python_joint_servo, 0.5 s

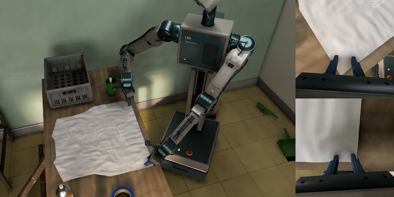R joints -16 49 126 48 -99 -108, 345 -404 13, 0 0 -100, -71 -71 0, 34. L joints 54 -19 33 18 -80 -78, 739 -103 16, 0 -51 -86, -100 1 -1, 35. Torso joints 744. Camera 1558 217 1298, -68 -27 -68, -37 93 0
right.servo_j([-0.271, 0.862, 2.196, 0.831, -1.720, -1.891])
right.gripper.move(0.034)
left.servo_j([0.935, -0.333, 0.570, 0.322, -1.394, -1.356])
left.gripper.move(0.035)
torso.move(0.744)

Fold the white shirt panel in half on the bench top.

right.servo_j([-0.258, 0.842, 2.187, 0.821, -1.740, -1.898])
right.gripper.move(0.031)
left.servo_j([0.942, -0.333, 0.546, 0.321, -1.388, -1.355])
left.gripper.move(0.032)
torso.move(0.743)
